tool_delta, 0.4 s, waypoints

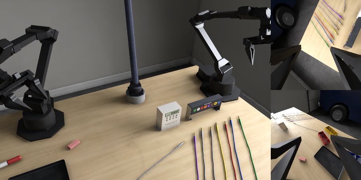R -313 464 567, 79 51 -35, -37 -6 -93, 66. L 519 469 839, -9 79 -61, -69 39 61, 66. Camera 761, 0 59 81, 100 0 0

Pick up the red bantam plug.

R523455587530506459500 L493502546485495552500
